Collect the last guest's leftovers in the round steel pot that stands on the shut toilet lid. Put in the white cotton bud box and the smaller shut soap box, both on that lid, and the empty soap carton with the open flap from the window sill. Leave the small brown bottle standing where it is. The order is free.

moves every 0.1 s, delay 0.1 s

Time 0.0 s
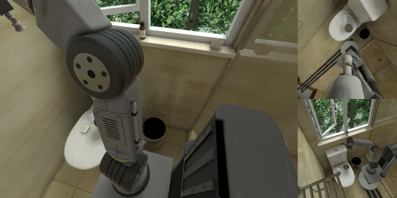C551 R418539341500599513570491571040e484534299

hold
R496502505501503502500
R490506513502508505500
R485509519504511507500
R483511521505513509500
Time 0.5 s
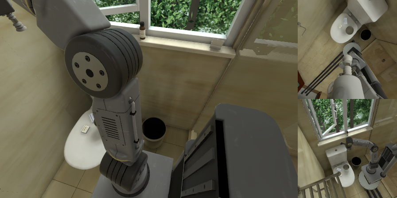C551 R415541346495599516578493563040e483535300

R482512522505514511500
R482513523505514512500
R482514523505513512500
R483514522505513513500
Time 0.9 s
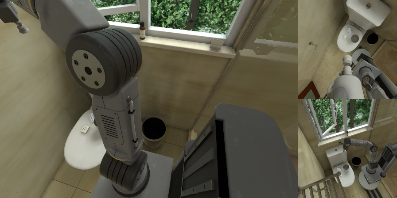C551 R407547356483595526589504545040e483535301

R484515521505513513500
R485516520504513513500
R484517520504512514500
R485518520504512514500
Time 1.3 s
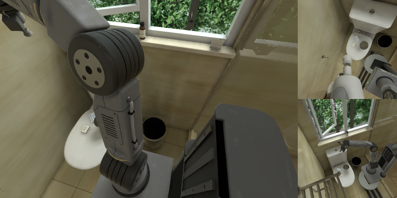C551 R400554365471588536594520527040e484535301

R486519519504512514500e499498494
R486519518503511514500e498498494
R487520517503511515500
R488521517503511515500
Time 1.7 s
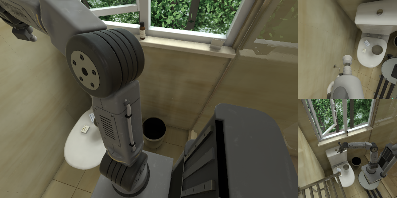C551 R394563373460579547591539512040e484534299

R489522516502510515500
R489523515502509516500
R490524515502510516500
R490524514502509516500
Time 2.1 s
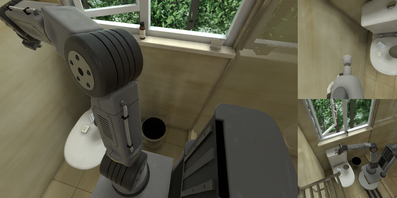C551 R389573380451567556580559500040e482534299

R491526514501509516500
R492529513499509516500
R492531512497510515500
R493534513493510514500
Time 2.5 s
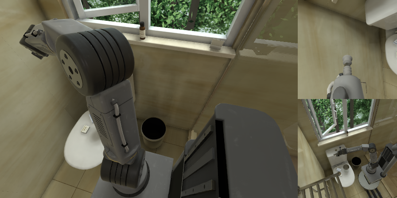C551 R385586386445555563563576489040e477535301

R494534511492509512500e484506512
R496532509492509510500e485506510
R497529507492509509500e488506512
R498530507492509509500e494507518
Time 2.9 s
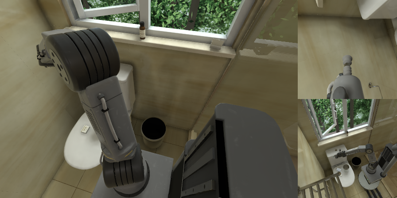C551 R383600390445554564548583472040e471538307

R499532506492508509500e503511527
R499534505492509510500e512517537
R500536505491510511500e518524545
R501537504490510512500e520529546
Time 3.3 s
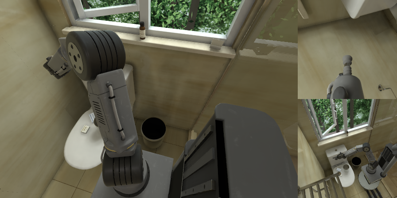C551 R383616392445554564530584455040e475545322

R502537503490510512500e516530541
R502537502489510510500
R503536500486510506500
R504535499485510504500
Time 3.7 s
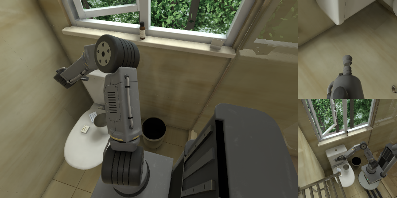C551 R384632393447557563510577437040e479557336

R504534499485510502500e493513511
R504533499484510501500e491511509
R504531498485510501500e496516513
R505531498485511501500e502521517
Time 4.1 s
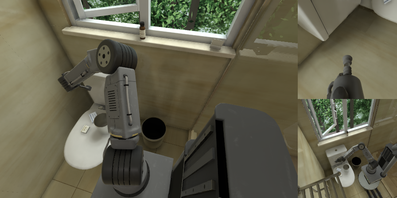C551 R385647393455570555497561421040e477563342

R506532497485511501500
R506532496486511500500
R506531496486512499500
R505531497486513499500
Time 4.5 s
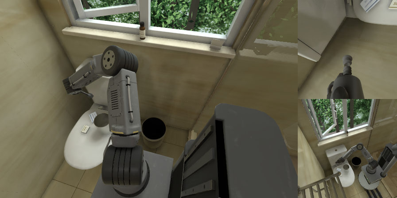C551 R388661391463581546481542411040e476572348

R505531497487513499500
R505531497487513499500
R505531497487513499500
R504532497488513498500
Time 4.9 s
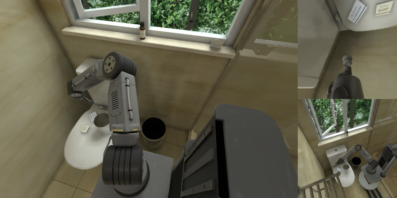C551 R390675390473590535463524410040e474582353

R504532498488513498500
R503531498488514498500
R503531498489514497500
R502531498489514496500e487524504
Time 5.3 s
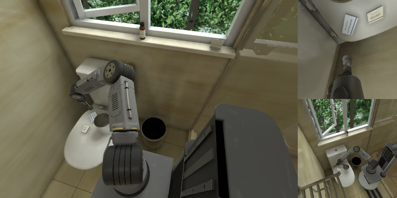C551 R391689389482596523446510417040e470594356

R503532499489515496500e484522502
R502532499490515496500e484525502
R502531499490514495500e486527501
R502532499490514495500
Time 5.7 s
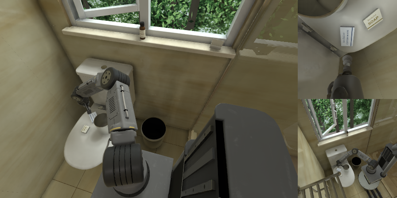C551 R393703388493599509429501430040e463605357

R501533499491515494500e480526496
R501531500493513495500e471516492
R499528500497507498500e470507490
R499520500e478503492
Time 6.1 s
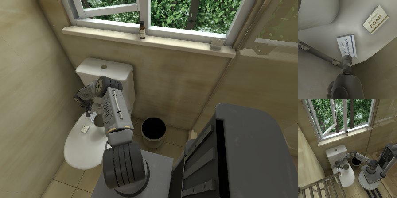C551 R393716388500600500417500444040e452612354

R500509500
hold
hold
hold
R500499500
